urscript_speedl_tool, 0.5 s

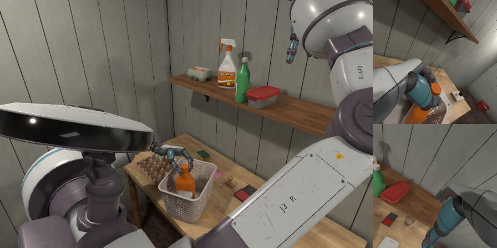R 376 149 783, 0 100 0, 79 0 62, 119, tips 21 -14 152, 30 130 154, 6 130 155. L -27 715 933, 42 45 -79, -88 -1 -47, 31, tips 21 -31 153, 29 -82 154, 6 -83 154. Camera 1781, -1 45 89, 100 3 0

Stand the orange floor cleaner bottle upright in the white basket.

speedl(in_tool([0.000, 0.000, 0.000, 0.00, 0.00, 0.00]), a=5) # right
rq_move(0) # right
set_thumb([0.000, 0.000, 0.000]) # right
set_index([0.000, 0.000, 0.000]) # right
set_middle([0.000, 0.000, 0.000]) # right
speedl(in_tool([-0.095, -0.002, 0.047, 0.00, 0.00, 0.00]), a=5) # left
rq_move(221) # left
set_thumb([0.000, 0.000, 0.000]) # left
set_index([0.000, 0.000, 0.000]) # left
set_middle([0.000, 0.000, 0.000]) # left
